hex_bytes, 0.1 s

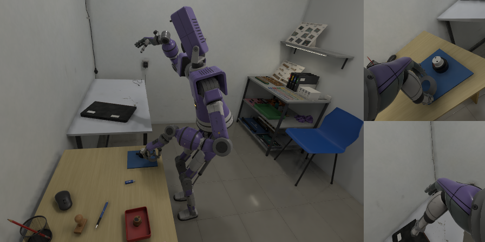R -295 292 1551, -70 67 -23, -50 -23 84, 96, tips 15 -12 123, 21 106 124, 4 106 125, -13 107 122. L -102 792 919, 0 100 0, 99 0 14, 52, tips 15 -12 124, 24 -79 125, 6 -80 125, -10 -41 58. Base. Camera 847, 5 50 87, 100 -10 0

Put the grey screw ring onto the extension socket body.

8008008008008008000008008008008008008008008008008008008008297DF7738067ED6739E580080F8007FF7EF8068007F08077FF7F47F3800800800
